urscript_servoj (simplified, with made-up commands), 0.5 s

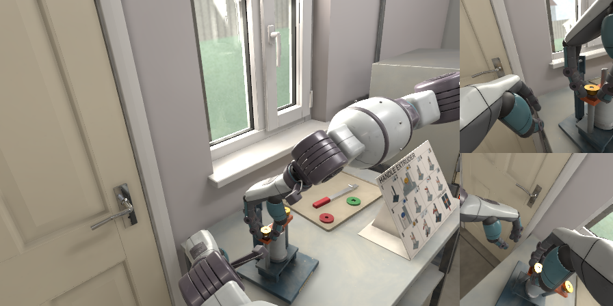R joints 76 51 -70 109 30 -80 78, 733 -237 173, 2 -1 -100, 94 -33 2, 15, tips 18 37 153, 36 67 153, 10 78 154. L joints 67 13 -53 70 63 -37 1, 833 -164 116, 0 -48 -88, -79 54 -30, 20, tips 22 -38 153, 30 -78 154, 6 -78 155. Torso joints 491. Base. Camera 575 329 663, 34 -84 -42, -94 -33 -9
right: servoj([1.3337, 0.8866, -1.2272, 1.9099, 0.5173, -1.3892, 1.3675])
right: rq_move(223)
right: set_thumb([0.018, 0.037, 0.153])
right: set_index([0.036, 0.067, 0.153])
right: set_middle([0.010, 0.078, 0.154])
left: servoj([1.1643, 0.2282, -0.9261, 1.2252, 1.1028, -0.6484, 0.0132])
left: rq_move(213)
left: set_thumb([0.022, -0.038, 0.153])
left: set_index([0.030, -0.078, 0.154])
left: set_middle([0.006, -0.078, 0.155])
set_torso([0.491])
set_base([0.000, 0.000, 0.0000])

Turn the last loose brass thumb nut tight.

right: servoj([1.3339, 0.8885, -1.2278, 1.9077, 0.5195, -1.3913, 1.3640])
right: rq_move(192)
right: set_thumb([0.021, 0.034, 0.153])
right: set_index([0.034, 0.084, 0.154])
right: set_middle([0.009, 0.083, 0.154])
left: set_middle([0.005, -0.078, 0.154])
set_base([0.000, 0.000, -0.0009])
